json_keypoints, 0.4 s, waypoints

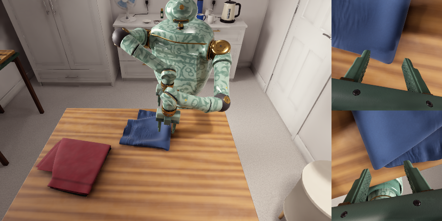R 374 33 114, 2 -8 -100, 32 -94 8, 60. L 545 118 103, 2 -9 -100, -33 94 -9, 58. Base. Camera 1237 433 866, -70 -32 -64, -42 91 0
{"right": {"points": [371.8, 42.2, 233.4, 360.8, 70.5, 110.6, 386.6, -4.6, 116.9]}, "left": {"points": [543.0, 128.4, 222.2, 532.1, 154.5, 99.2, 557.8, 81.0, 106.1]}, "base": [0.0, 0.0, 0.000]}

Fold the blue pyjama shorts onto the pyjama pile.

{"right": {"points": [364.3, 61.8, 223.3, 353.9, 92.0, 100.9, 379.8, 16.8, 106.1]}, "left": {"points": [542.4, 128.4, 222.0, 531.5, 154.5, 99.0, 557.2, 81.0, 106.0]}, "base": [0.2, -0.4, 0.001]}
